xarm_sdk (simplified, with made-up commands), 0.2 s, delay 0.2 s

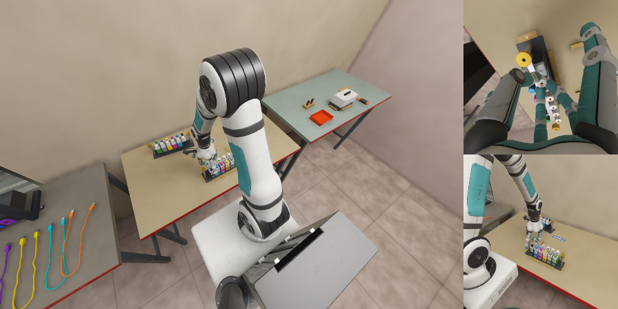R 472 9 126, 0 0 -100, 29 -96 0, 13, tips 0 -13 146, 89 -29 145, 9 13 147, -9 12 146, -89 -29 145. Base. Camera 3 148 861, 49 -31 -82, -53 -85 0
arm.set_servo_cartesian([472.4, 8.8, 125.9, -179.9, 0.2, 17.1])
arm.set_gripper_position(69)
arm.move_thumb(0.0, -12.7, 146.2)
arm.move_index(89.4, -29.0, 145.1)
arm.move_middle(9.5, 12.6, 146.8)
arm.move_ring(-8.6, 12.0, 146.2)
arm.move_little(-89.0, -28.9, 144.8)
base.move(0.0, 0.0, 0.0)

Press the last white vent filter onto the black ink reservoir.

arm.set_servo_cartesian([471.5, 10.1, 108.3, -179.9, 0.1, 17.1])
arm.set_gripper_position(3)
arm.move_thumb(0.0, 4.1, 136.1)
arm.move_index(89.6, -29.2, 144.9)
arm.move_middle(-0.3, -0.6, 137.4)
arm.move_ring(1.0, 1.7, 138.2)
arm.move_little(-89.8, -28.9, 144.8)
base.move(0.0, 0.1, 0.0)
